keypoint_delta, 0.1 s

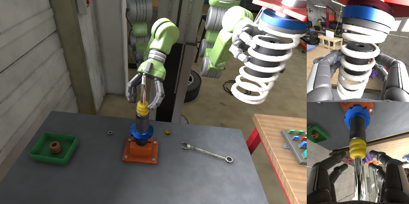R -12 427 488, -27 76 -59, 91 0 -42, 57, tips 19 -36 146, 18 36 146, -18 36 147, -18 -35 146. L 272 186 397, -8 0 -100, -98 -18 8, 56, tips 17 37 145, 18 -35 146, -18 -51 147, -18 39 145. Base. Camera 726, 4 65 76, 100 -6 0

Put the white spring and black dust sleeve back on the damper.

R509494521497501502505500498t500500500i500500500m500500500r500500500 L486496507514502499485496501t501468490i500552474m500564478r500443474 B500500500
